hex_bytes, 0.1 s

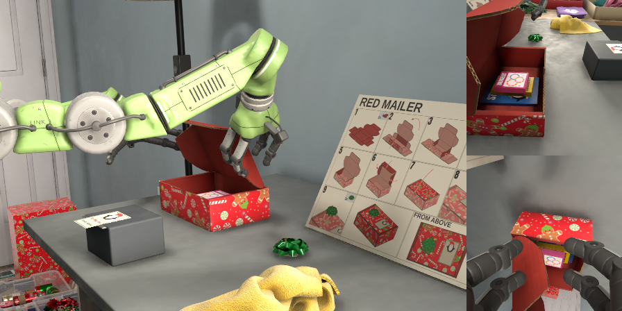R 22 256 1262, -10 84 53, -82 23 -53, 40, tips 18 -28 147, 18 28 146, -18 28 147, -18 -28 146. L -210 272 1507, 51 38 -78, -84 0 -55, 126, tips 19 101 127, 18 -103 128, -18 -101 129, -18 100 130. Base. Camera 1169, -1 19 98, 100 5 0

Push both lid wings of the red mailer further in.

7D482882D800800800AF580080080080080080080080080080080080080983F856800800800000800800800800800800800800800800800800800800800
